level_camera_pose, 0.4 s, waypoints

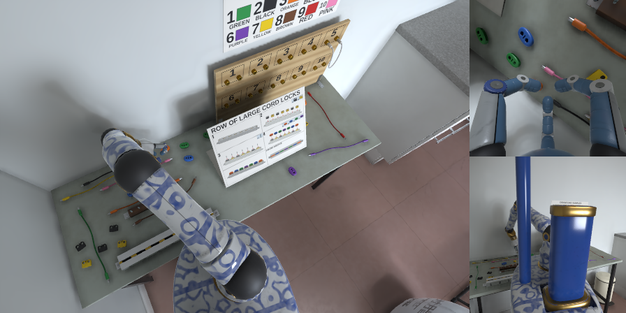R -274 950 420, 33 93 18, -81 38 -44, 25, tips 0 -20 133, 18 10 132, -17 10 132. Base. Camera 1016, 4 91 41, 100 -4 0
R431737355533593518419538456025t500500500i500500500m500500500 B500500500

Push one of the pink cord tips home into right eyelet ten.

R433742356539589522422545457025
